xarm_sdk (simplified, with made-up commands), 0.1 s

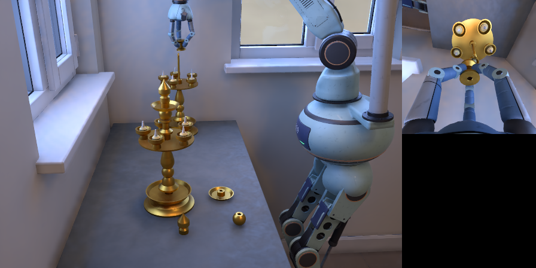R 519 -232 362, 1 -2 -100, 93 -36 1, 14, tips 0 -14 146, 12 8 146, -14 10 146. Base. Camera 525 1345 648, -5 -92 -39, -100 5 -1
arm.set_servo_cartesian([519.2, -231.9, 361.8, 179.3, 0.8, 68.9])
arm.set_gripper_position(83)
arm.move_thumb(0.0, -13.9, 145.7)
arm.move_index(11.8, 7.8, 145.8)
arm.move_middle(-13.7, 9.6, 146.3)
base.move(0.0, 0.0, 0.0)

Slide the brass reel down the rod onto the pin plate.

arm.set_servo_cartesian([521.6, -226.1, 362.8, 178.6, 0.9, 68.9])
arm.set_gripper_position(0)
arm.move_thumb(0.0, -5.5, 141.8)
arm.move_index(-0.4, 2.4, 139.6)
arm.move_middle(0.9, 1.9, 138.3)
